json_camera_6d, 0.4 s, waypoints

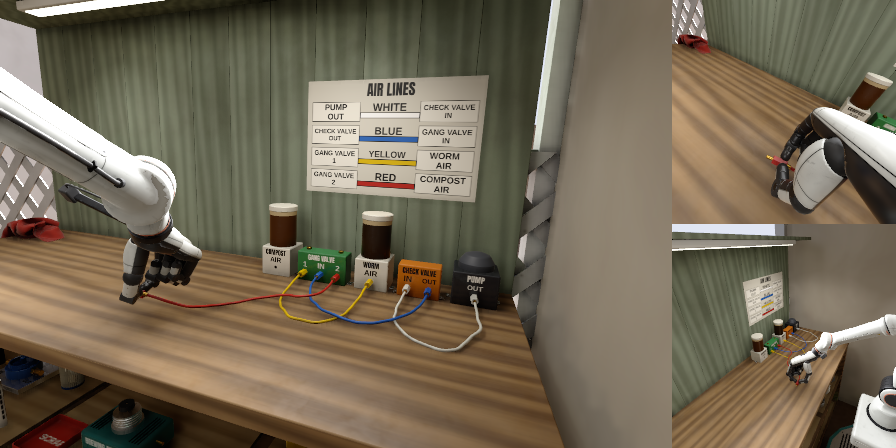R -384 143 704, -38 89 24, 9 -22 97, 0, tips 25 50 155, 26 78 157, 10 64 89, -15 61 80, -32 60 72. Base. Camera 329, 4 -98 -19
{"arm": {"position": [-0.384, 0.143, 0.704], "rotation": [-0.922, -0.386, -0.002, 0.092, -0.224, 0.970], "gripper": 0.000, "thumb": [0.025, 0.050, 0.155], "index": [0.026, 0.078, 0.157], "middle": [0.010, 0.064, 0.089], "ring": [-0.015, 0.061, 0.080], "little": [-0.032, 0.060, 0.072]}, "base": [0.000, 0.000, 0.000]}

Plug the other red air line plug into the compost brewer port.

{"arm": {"position": [-0.347, 0.115, 0.730], "rotation": [-0.866, -0.421, 0.270, 0.381, -0.204, 0.902], "gripper": 0.000, "thumb": [0.027, 0.067, 0.147], "index": [0.029, 0.062, 0.148], "middle": [0.010, 0.063, 0.091], "ring": [-0.014, 0.060, 0.082], "little": [-0.030, 0.058, 0.074]}, "base": [0.000, 0.000, 0.000]}
